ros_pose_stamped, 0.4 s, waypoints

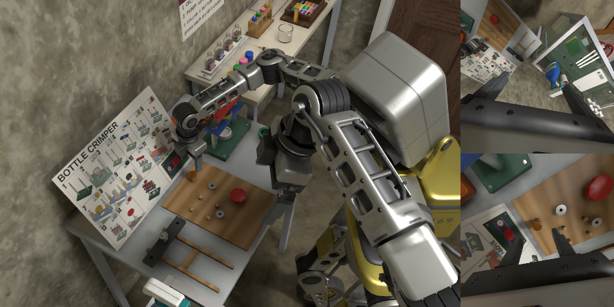R 491 -303 885, 0 0 -100, -69 72 0, 58. L 316 119 1349, 29 0 -96, 0 100 -1, 110. Base. Camera 386 533 1953, -1 -63 -78, -100 3 0
right_pose: {position: {x: 0.4912, y: -0.3029, z: 0.8851}, orientation: {x: -0.371, y: 0.929, z: 0.000, w: 0.002}}
right_gripper: {position: 0.0578}
left_pose: {position: {x: 0.3162, y: 0.1193, z: 1.3490}, orientation: {x: -0.003, y: 0.989, z: -0.003, w: 0.148}}
left_gripper: {position: 0.1100}
base: {forward: 0.0000, left: 0.0000, turn_left: 0.000}

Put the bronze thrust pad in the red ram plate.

right_pose: {position: {x: 0.4910, y: -0.3026, z: 0.8805}, orientation: {x: -0.372, y: 0.928, z: -0.001, w: 0.001}}
left_pose: {position: {x: 0.3163, y: 0.1195, z: 1.3490}, orientation: {x: -0.003, y: 0.989, z: -0.003, w: 0.148}}
base: {forward: 0.0000, left: 0.0001, turn_left: 0.000}
